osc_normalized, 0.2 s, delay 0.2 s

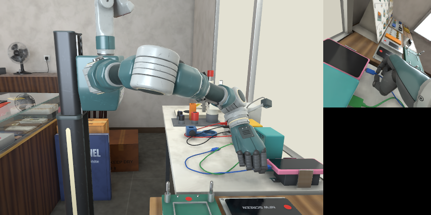R 539 -377 32, 21 0 -98, -2 -100 0, 0, tips 17 37 107, 19 55 108, 7 43 74, -10 40 66, -22 39 60. Base. Camera 233 -969 358, 5 97 -22, 100 -5 1

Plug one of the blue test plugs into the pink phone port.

[0.000, 0.000, 0.000, 0.000, 0.000, 0.000, 1.00, 0.012, 0.088, -0.047, 0.018, -0.080, -0.048, 0.000, -0.001, -0.020, 0.000, 0.000, -0.019, 0.005, 0.000, -0.013, 0.000, 0.000, 0.000]
